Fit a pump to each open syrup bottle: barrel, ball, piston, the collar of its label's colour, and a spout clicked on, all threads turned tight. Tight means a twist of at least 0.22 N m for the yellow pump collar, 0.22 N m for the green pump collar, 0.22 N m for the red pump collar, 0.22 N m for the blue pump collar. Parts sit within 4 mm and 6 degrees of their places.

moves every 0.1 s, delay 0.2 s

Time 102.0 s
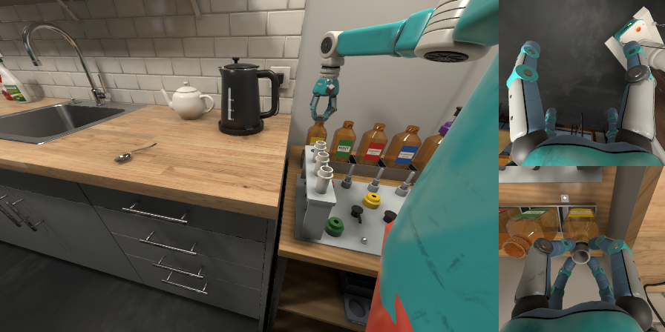C533 R565554412501600500449500586029t500478623i522500624m500520623r478500624e588495343 L369533244500600500568500574126t500573623i573500623m500427623r427500623e383482173 E453533

R500497500r501500500
R500489499
R500482496t500499500m500501500r500500501
R497482485
R492486472t500498500i501500500m500502500r498500500e528489487
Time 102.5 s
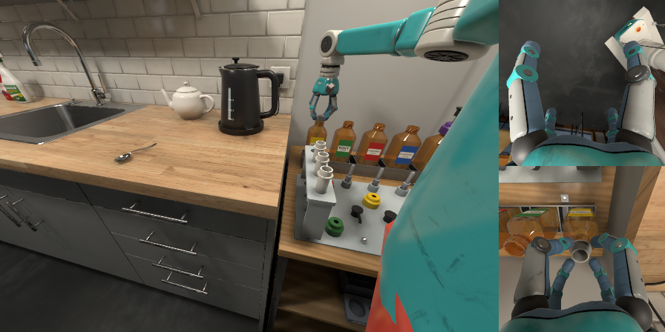C533 R565553412500600501449500586035t500476623i525500623m500524623r475500623e588494343 L369533244500600500568500574126t500573623i573500623m500427623r427500623e383482173 E453533

R488491460e532485485
R487494454t500498501i503500500m500502500r498500500e531485483
R486496452499500501500
R485496452t500498500i503500500m500502500r498500500
R485496451m500502500r498500500
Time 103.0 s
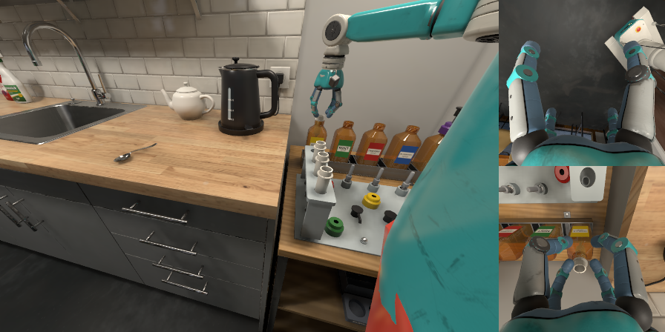C533 R561547397501600501449499586039t500474623i526500623m500526623r474500623e602487337 L369533244500600500568500574126t500573623i573500623m500427623r427500623e383482173 E453533

R485496451t500498500i502500500m500503500r497500500
R486499453t500498500m500502500r498500500
R488502457
R491507470
R495510483
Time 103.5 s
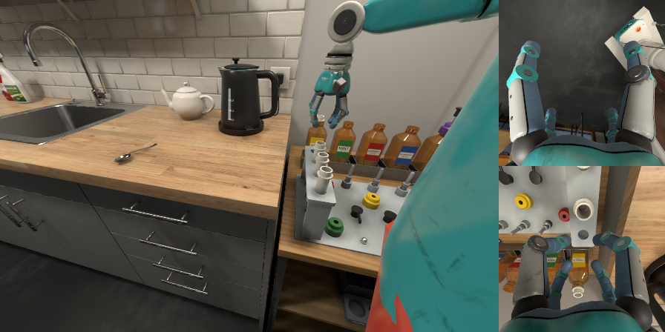C533 R553545371500600501449499586044t500471623i529500623m500529623r471500623e612480330 L369534244500600500568500574126t500573623i573500623m500427623r427500623e383482174 E453533

R498507493
hold
hold
hold
R501507500t500503500i495500499m500496499r504500499
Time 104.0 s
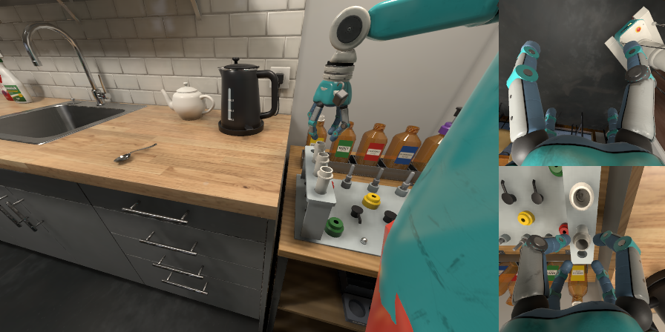C533 R550549362500600501449499586045t500471623i529500624m500529623r471500623e613481329 L369534244500600500568500574126t500573623i573500623m500427623r427500623e383482173 E453533

R501515501t500509498i487500496m500487496r513500496
R501517501t500504499i494500498m500495498r505500498
R500514500t500500501i502500501m500501501r499500501
R500507499t500497501i506500502
hold
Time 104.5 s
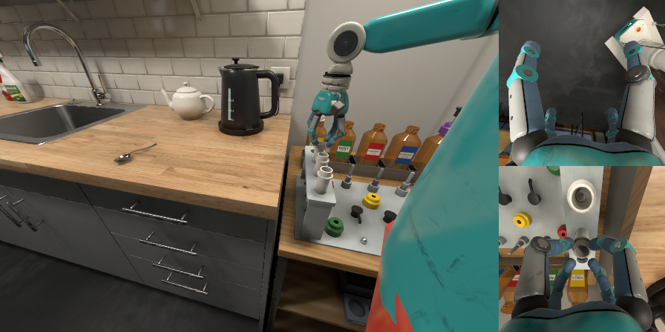C533 R550555363500600501449499586032t500476622i521500621m500522621r478500621e613485329 L369534244500600500568500574126t500573623i573500623m500427623r427500623e383482173 E453533

R501499500t500499500
Rt500505500i495500500m500495500r505500500
Ri495500500
Rt500505500i495500500m500495500r505500500
Rt500505500i495500500m500495500r505500500
Rt500505500i495500500m500495500r505500500
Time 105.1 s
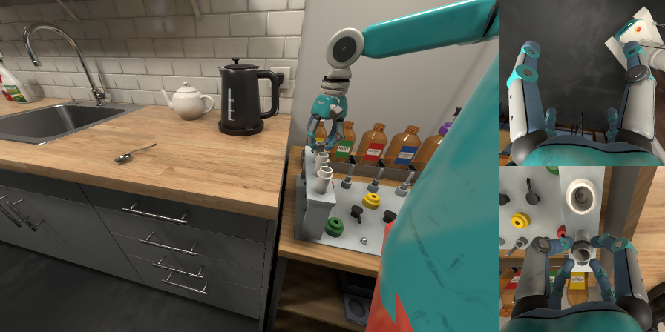C533 R550556363500600501449499586033t500477623i524500623m500524623r477500623e612486329 L369534244500600500568500574126t500573623i573500623m500427623r427500623e383482173 E453533

Rt500505500i495500500m500495500r505500500
Rt500505500i495500500m500495500r505500500
Rt500501500i495500500m500499500r505500500
Rt500504498i495500497m500494497r505500497
Rt500510495i485500492m500484492r515500492
Rt500517490i477500485m500476485r523500485
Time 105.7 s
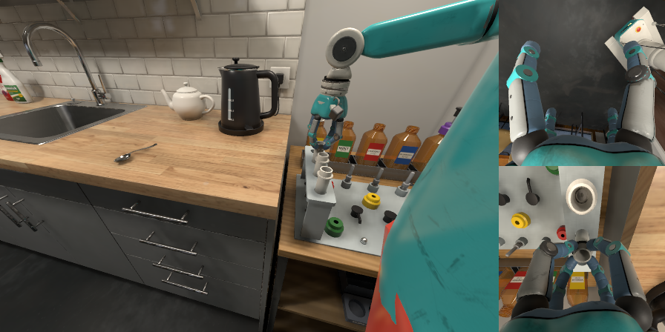C533 R550556363500600501449499586022t500483624i518500624m500518624r483500624e612486329 L369534244500600500568500574126t500573623i573500623m500427623r427500623e383482173 E453533

Rt500518489i475500484m500474484r525500484
R500493499r524500485
R500484499t500517490i476500485m500475485
R501471499
R501458500
R500449500
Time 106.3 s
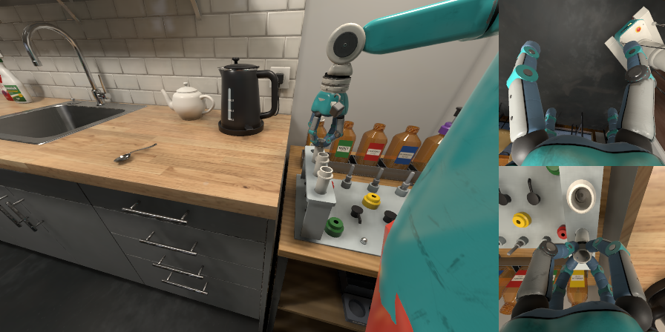C533 R550554363500600501449499586018t500485622i516500622m500516623r484500622e613484329 L369534244500600500568500574126t500573623i573500623m500427623r427500623e383482173 E453533

R500446499
R500446499
R501447500
R509454509
R521468523
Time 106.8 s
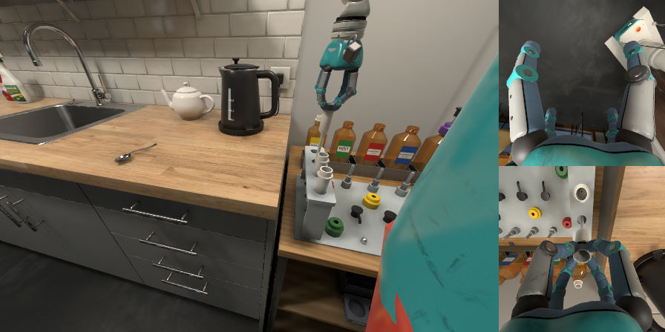C533 R550528363500600501449499586018t500485622i516500622m500516623r484500622e614472328 L369534244500600500568500574126t500573623i573500623m500427623r427500623e383482173 E453533

R531480533
R535486537
R535487538
R535487538
R536487538
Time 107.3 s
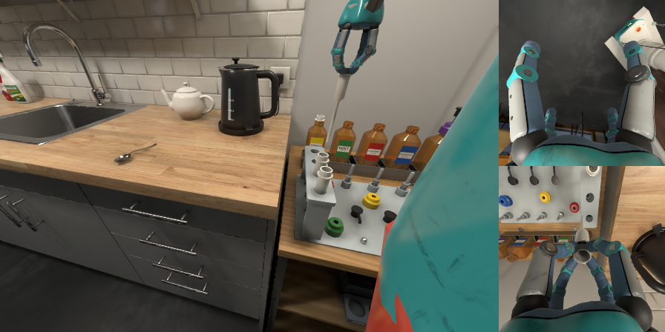C533 R562512375499600500450499586018t500485622i516500622m500516623r484500622e615472327 L369534244500600500568500574126t500573623i573500623m500427623r427500623e383482173 E453533

R536488538
R531489532
R522491523e489479504
R516493516e489478504
R515493514e490484503
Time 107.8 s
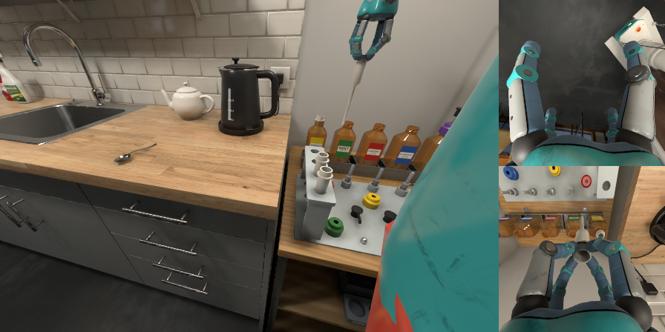C533 R580506395499600500449500586018t500485622i516500622m500516623r484500622e610465330 L369534244500600500568500574126t500573623i573500623m500427623r427500623e383482173 E453533

R516493514501500500500e492497506
R515494515e492509509
R515495515e490515512
R510496511
hold
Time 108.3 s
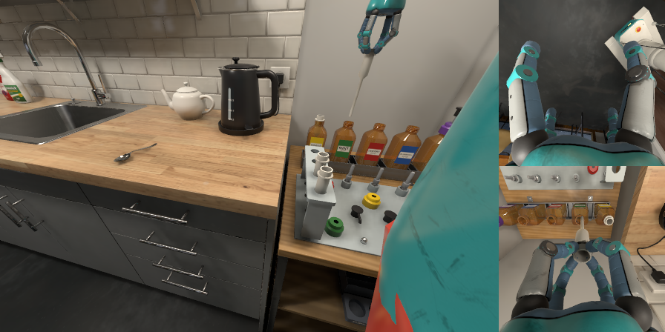C533 R588503404500600501449499586018t500485622i516500622m500516623r484500622e605460333 L369533244500600500568500574126t500573623i573500623m500427623r427500623e383482173 E453533

R501498500
hold
hold
hold
R500507500
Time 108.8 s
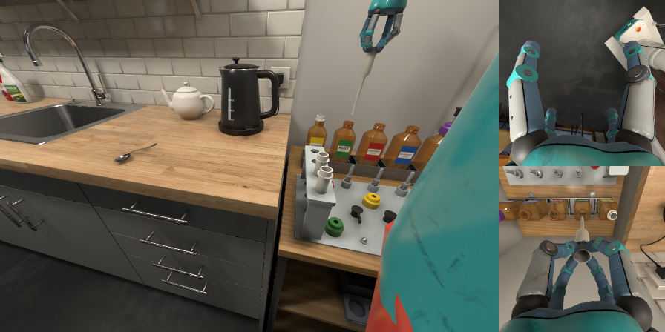C533 R591502406500600501449499586018t500485622i516500622m500516623r484500622e603463336 L369533244500600500568500574126t500573623i573500623m500427623r427500623e383482173 E453533

R499517500
R499526499
R500531499
R500538499
R500543500
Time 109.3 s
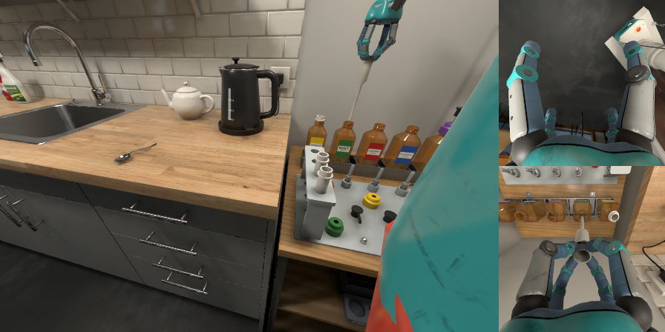C533 R590509407500600501449499586018t500485622i516500622m500516623r484500622e604465336 L369533244500600500568500574126t500573623i573500623m500427623r427500623e383482173 E453533

R501547500
R501546499
R500542499
R500537499
R500534500
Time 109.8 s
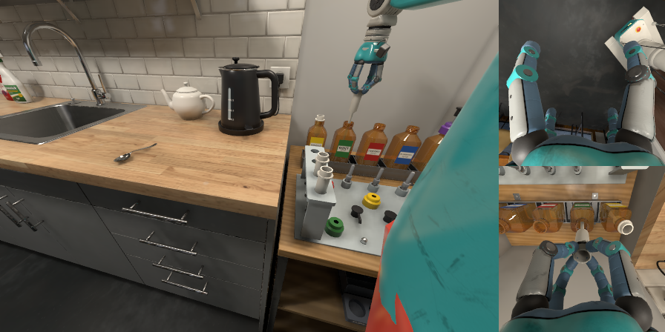C533 R590533406500600501449499586018t500485622i516500622m500516623r484500622e606476335 L369533244500600500568500574126t500573623i573500623m500427623r427500623e383482173 E453533

R500532500
R500526500
R501519499
R501509499
hold
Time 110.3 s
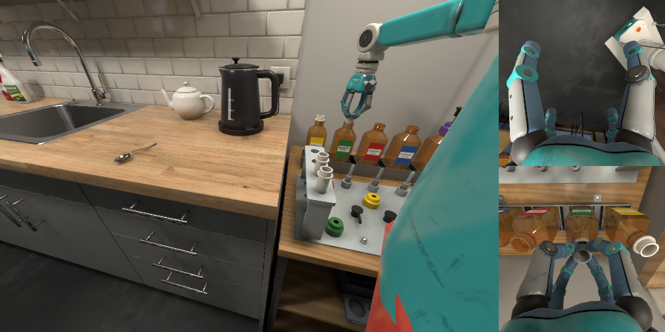C533 R590552406500600501449499586018t500485622i516500622m500516623r484500622e604486336 L369533244500600500568500574126t500573623i573500623m500427623r427500623e383482173 E453533

R500500499
hold
Rt500513493i482500490m500481490r519500490
Rt500505498i493500497m500493497r507500497
Rt500499500i501500500m500501500r499500500
Rt500498500i502500500m500502500r498500500
Rt500497500i503500500m500503500r497500500
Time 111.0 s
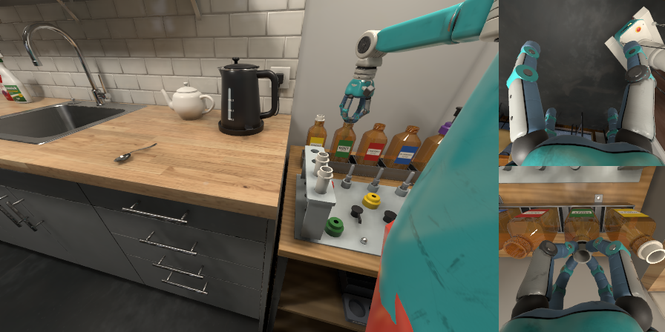C533 R590554406500600501449499586020t500484623i517500623m500517623r483500623e604488336 L369533244500600500568500574126t500573623i573500623m500427623r427500623e383482173 E453533

Rt500496500i504500500m500504500r496500500
Rt500494500i505500500m500506500r494500500
Rm500504500r494500500
Rr496500500
Ri502500500r499500500
R501497500
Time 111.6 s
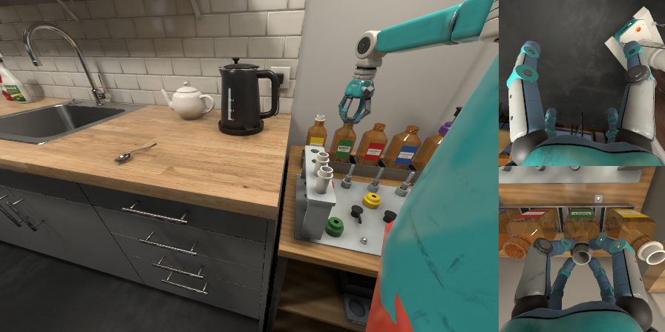C533 R590555406500600501449499586032t500477623i522500623m500523623r477500623e604488336 L369533244500600500568500574126t500573623i573500623m500427623r427500623e383482173 E453533

R500488499
R497479495t500499500i501500500m500501500r499500500
R487481481e516474489
R476488466t500498500i502500500m500502500r498500500
R470493457
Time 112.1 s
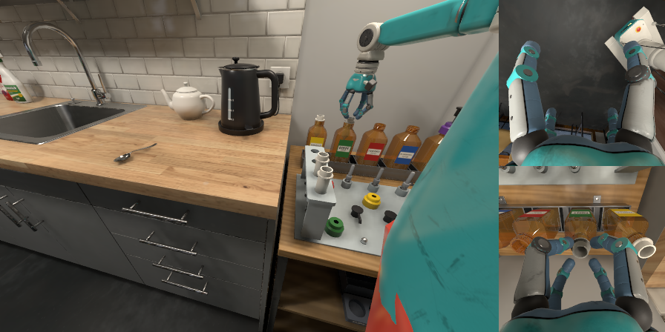C533 R589549405500600501449499586035t500476623i524500623m500524623r476500623e605485335 L369533244500600500568500574126t500573623i573500623m500427623r427500623e383482173 E453533

R468496454t500498500i502500500m500502500r498500500
R466497454
R466497454t500498500i502500500m500502500r498500500e505482492
R467496454498500500500
R468496454t500498500i502500500m500502500r498500500
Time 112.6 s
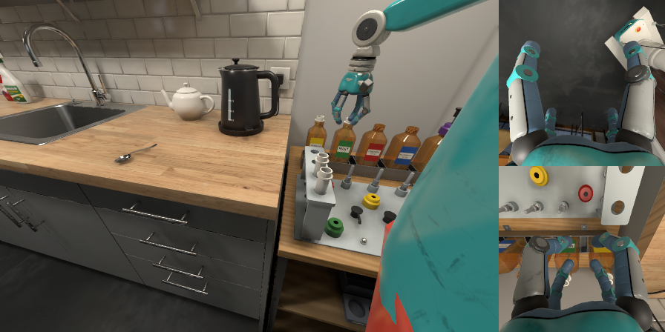C533 R572547382500600502449499586039t500474623i526500623m500526623r473500623e613468328 L369534244500600500568500574126t500573623i573500623m500427623r427500623e383482173 E453533

R468496454
R469497454t500498500i502500500m500502500r498500500
R469499456e488484507
R470502459e475469513
R479507471e463455514
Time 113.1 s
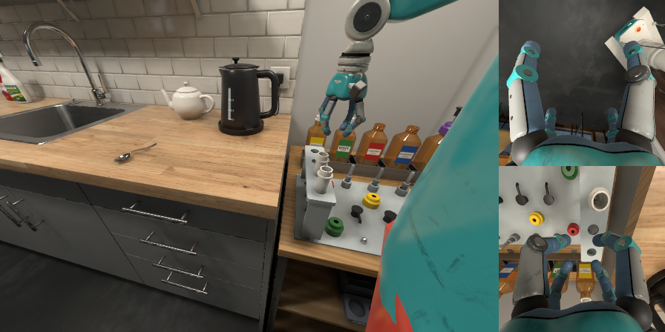C533 R554545358500600501449500586044t500471623i529500623m500529623r471500623e614465327 L369533244500600500568500574126t500573623i573500623m500427623r427500623e383482173 E453533

R489510484e457456512
R496508492e471475507
Re491493502
hold
hold
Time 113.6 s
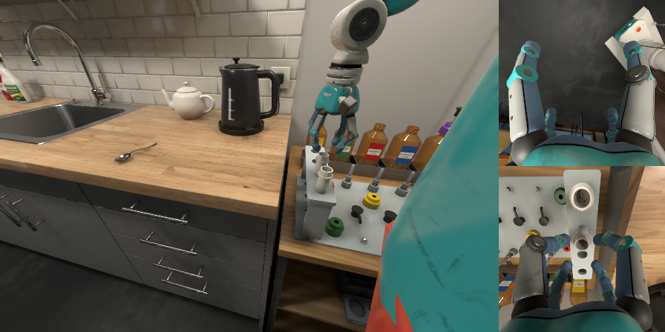C533 R546549346500600500449500586046t500470623i529500623m500529623r470500623e597446332 L369533244500600500568500574126t500573623i573500623m500427623r427500623e383482173 E453533

hold
hold
hold
R501498500
hold
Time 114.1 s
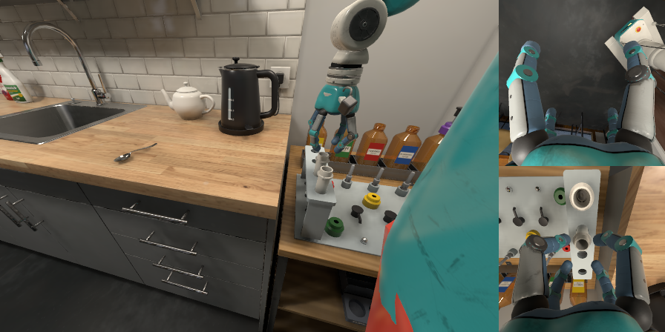C533 R546549346500600500449500586046t500470623i529500623m500529623r470500623e597446332 L369533244500600500568500574126t500573623i573500623m500427623r427500623e383482173 E453533

hold
hold
R501507500t500502500i498500500m500497500r503500500
R500515501t500508498i489500497m500489497r511500497
R500517500t500502499i497500499m500496499r504500499
R500514500t500509497i487500496m500487495r513500495
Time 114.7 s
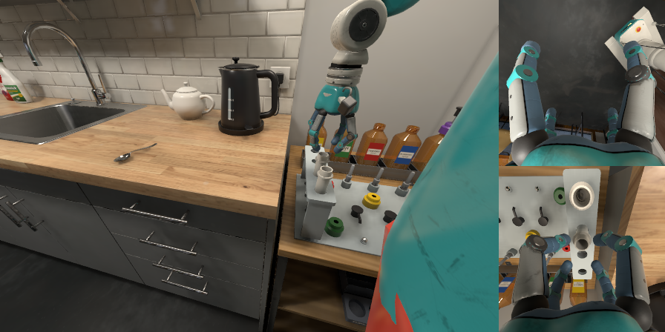C533 R546550347500600500449500586045t500471623i529500623m500529623r471500623e596445333 L369533244500600500568500574126t500573623i573500623m500427623r427500623e383482173 E453533

R501507499t500498502i504500502m500504502r496500502
R501502499t500498502i504500502m500505502
Rr493500503
Rt500503500i498500501m500498501r502500501
Rt500505500r505500500
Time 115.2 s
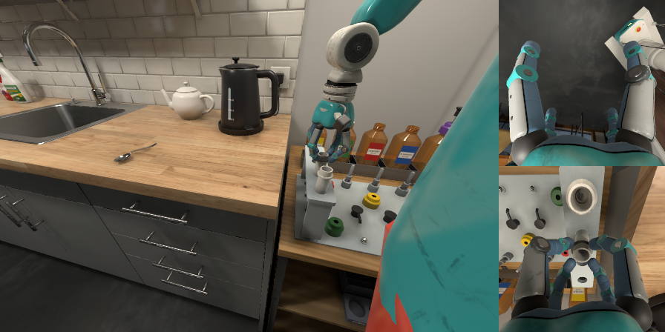C533 R546556347500600500449500586035t500475623i524500622m500523622r477500622e587444336 L369533244500600500568500574126t500573623i573500623m500427623r427500623e383482173 E453533

Rt500505500m500495500
Rt500505500i495500500m500495500r505500500
Rt500505500i495500500m500495500r505500500
Rt500505500i495500500m500495500r505500500
Rt500505500i495500500m500495500r505500500
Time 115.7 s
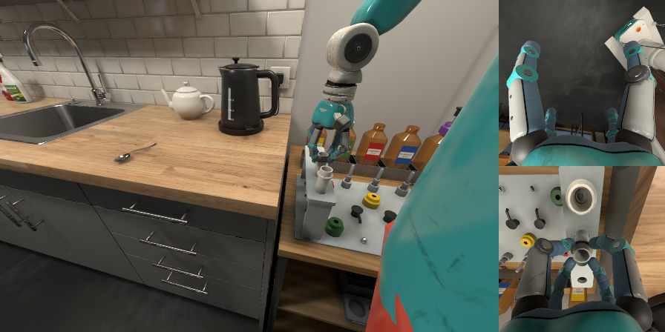C533 R546556347500600500449500586028t500479623i522500623m500521623r479500623e587444336 L369533244500600500568500574126t500573623i573500623m500427623r427500623e383482173 E453533

Rt500501500i495500500m500499500r505500500
Rt500504498i495500497m500494497r505500497
Rt500510494i485500492m500484492r515500492
Rt500517490i477500485m500476485r523500485
Rt500518490i475500485m500474484r525500484
R501496500
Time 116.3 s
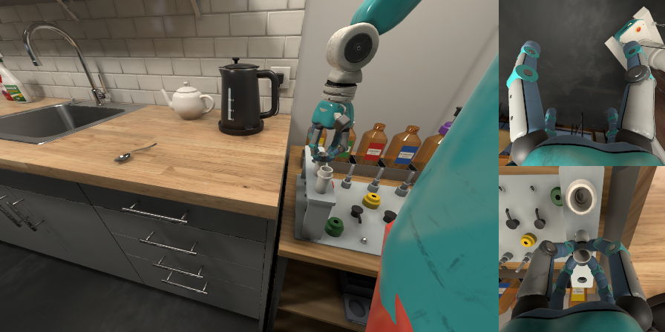C533 R546556347500600500449500586020t500484623i517500623m500517623r483500623e587444336 L369533244500600500568500574126t500573623i573500623m500427623r427500623e383482173 E453533

R501488500i476500486r524500485
R500478500
R500469499e547521486
R499464498e558543484
R500460498e546549485
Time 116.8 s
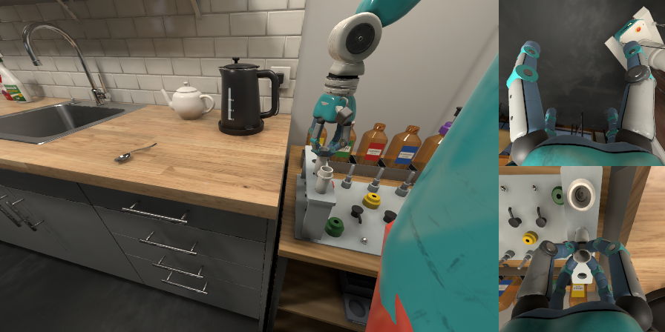C533 R546552347500600500449500586018t500485622i516500622m500516623r484500622e593444334 L369533244500600500568500574126t500573623i573500623m500427623r427500623e383482173 E453533

R500453499e531538487
R501447500e519523490
R502445501500499499500e509513495
R509451506e507505495
R523467518e511509491
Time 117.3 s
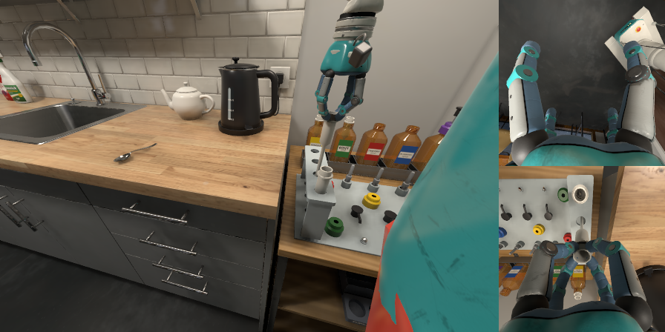C533 R545528347499600500449499586018t500485622i516500622m500516623r484500622e614465326 L369533244500600500568500574126t500573623i573500623m500427623r427500623e383482173 E453533

R536482528500500500500e515518487
R542489532e514520487
R543491533e511516489
R542491533e508507491
R542491533e506494492
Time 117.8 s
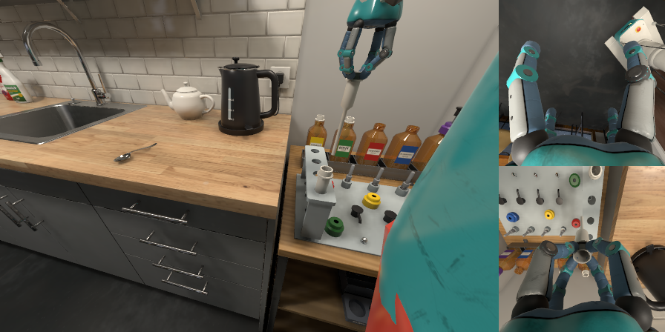C533 R559513357499600500449500586018t500485622i516500622m500516623r484500622e620472321 L369533244500600500568500574126t500573623i573500623m500427623r427500623e383482173 E453533

R542491533e503493496
R542491533501500500500e501495498
R542491534
R543490533
R542489533
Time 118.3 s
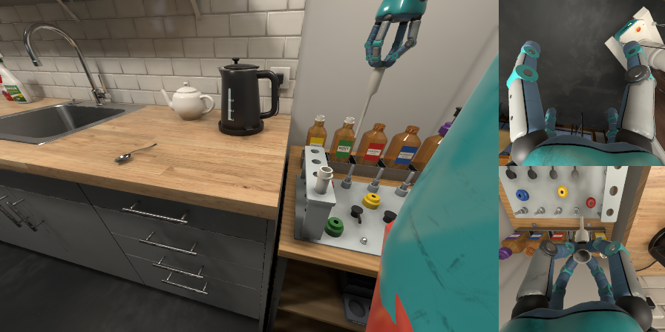C533 R582508376499600500449499586018t500485622i516500622m500516623r484500622e623472318 L369533244500600500568500574126t500573623i573500623m500427623r427500623e383482173 E453533

R543491533
R542491533
R538491530
R529493523
R520494514
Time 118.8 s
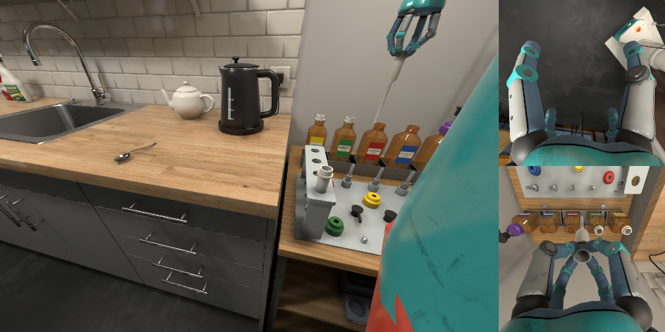C533 R605504393499600500449500586018t500485622i516500622m500516623r484500622e617465324 L369533244500600500568500574126t500573623i573500623m500427623r427500623e383481173 E453533

R510495507
hold
R501499500501500500500
hold
hold
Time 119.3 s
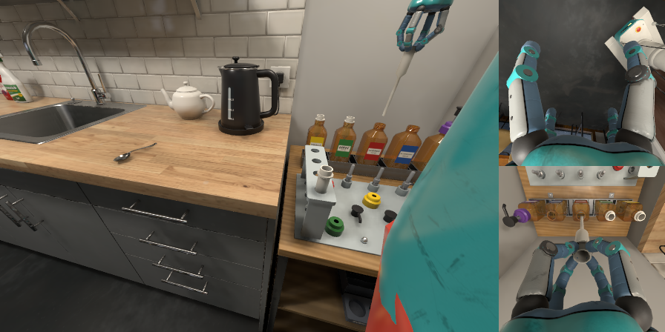C533 R614502400499600500449500586018t500485622i516500622m500516623r484500622e610458329 L369533244500600500568500574126t500573623i573500623m500427623r427500623e383481173 E453533

R502508500e501499499
R503517501
R503525500
R502531500
R501538499
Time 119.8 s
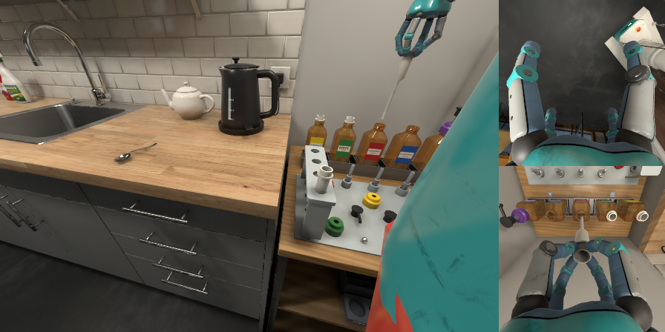C533 R615506401500600501449499586018t500485622i516500622m500516623r484500622e611459328 L369533244500600500568500574126t500573623i573500623m500427623r427500623e383482173 E453533

R500543499
R500547499
R500546500
R500542500
R501537500
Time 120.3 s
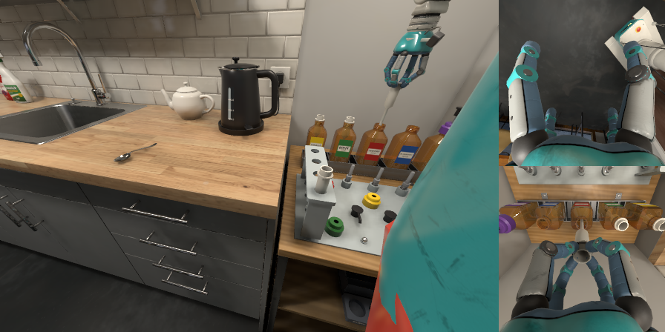C533 R615528400500600501449499586018t500485622i516500622m500516623r484500622e613468328 L369533244500600500568500574126t500573623i573500623m500427623r427500623e383482173 E453533

R501534499
R500532499
R500527499
R500520500
R501509500
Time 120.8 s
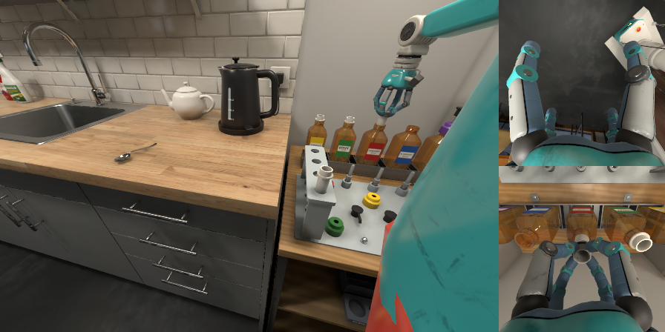C533 R615549400499600501449499586018t500485622i516500622m500516623r484500622e613481329 L369533244500600500568500574126t500573623i573500623m500427623r427500623e383482173 E453533

R501502499
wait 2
Rt500509496i487500494m500487494r513500494
Rt500499500i499500500m500499500r501500500
Rt500499500i501500500m500501500r499500500
Rt500497500i503500500m500503500r497500500
Rt500497500i504500500m500503500r497500500
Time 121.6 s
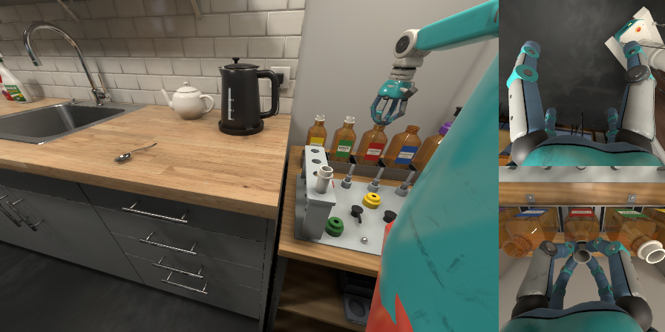C533 R615554401499600501449499586019t500484623i516500623m500517623r484500623e612485330 L369533244500600500568500574126t500573623i573500623m500427623r427500623e383482174 E453533

Rt500494500i506500500m500506500r494500500
Rt500494500i506500500m500506500r493500500
Rt500496500i504500500m500505500r495500500
Rm500502500
R500498500
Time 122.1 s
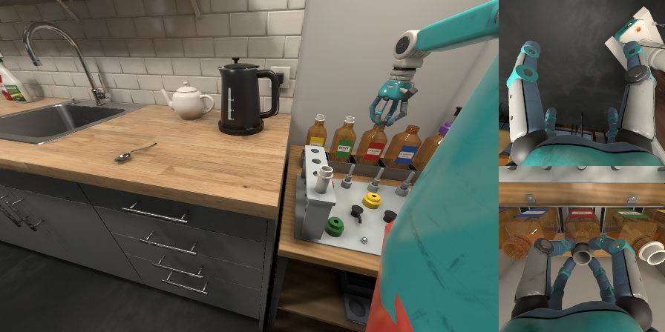C533 R615555400499600501449499586031t500478623i522500623m500523623r478500623e612485329 L369533244500600500568500574126t500573623i573500623m500427623r427500623e383482173 E453533

R500493500
R500484499e502485500
R493481492500501500500t500499500e508477494
R482485480
R470492470i501500500m500501500r499500500e518476480
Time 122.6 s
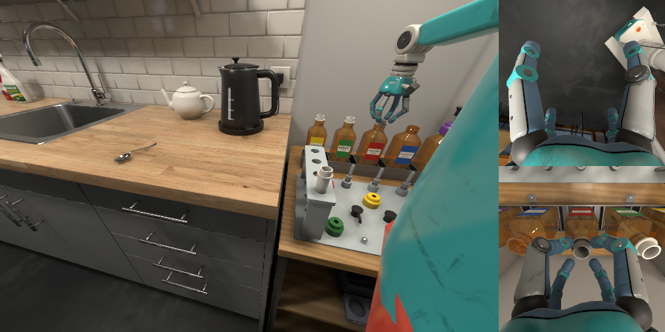C533 R614551400500600501449499586035t500476623i524500623m500525623r475500623e613482329 L369533244500600500568500574126t500573623i573500623m500427623r427500623e383482173 E453533

R464496465t500499500e518486480
R463497464t500499500i502500500e516492481
R463497463499499500500e514495482
R463497462t500499500m500501500r499500500e513508484
R463497463t500499500e512516485
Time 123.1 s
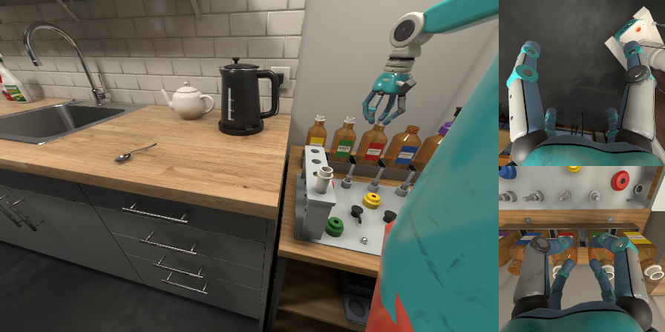C533 R597547384500600501449499586037t500475623i525500623m500525623r475500623e622472320 L369533244500600500568500574126t500573623i573500623m500427623r427500623e383482173 E453533

R463497464t500498500i501500500m500502500r498500500
R463497463t500499500m500501500e504508496
R463497463t500499500i502500500m500501500e502510497
R463496463m500501500e499506501
R464497464t500499500r499500500e496499507
